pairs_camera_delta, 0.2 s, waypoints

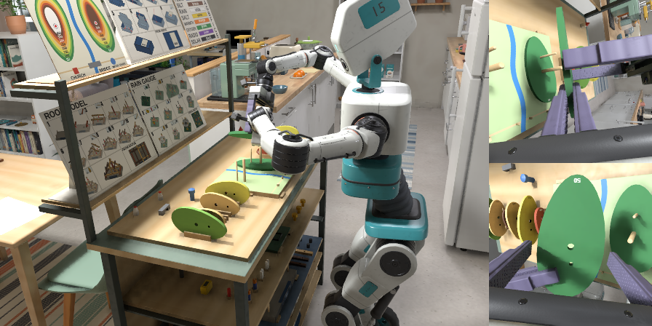R 46 -113 1645, -15 98 -11, 47 17 87, 128. L 68 -104 1601, 9 13 99, 15 -98 11, 9. Base. Camera 1574, -4 -93 -38

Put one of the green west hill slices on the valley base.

R: position x=+0 y=+0 z=+0 rotation rx=+0.0 ry=-0.4 rz=+0.0 grip=-38 | L: position x=+0 y=+0 z=+0 rotation rx=+0.1 ry=+0.0 rz=+0.1 grip=-9 | base forward=+0 left=+0 turn_left=+0.0
